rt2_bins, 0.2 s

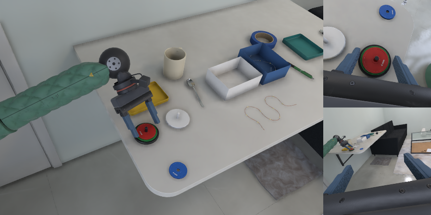R 582 -13 241, 44 90 -7, 90 -44 2, 110. L 588 923 38, 55 -40 -73, -59 -81 0, 72. Camera 707 441 686, -10 66 -75, 98 21 5

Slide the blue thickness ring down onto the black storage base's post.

0 128 128 128 128 128 128 0 140 119 147 125 122 124 89
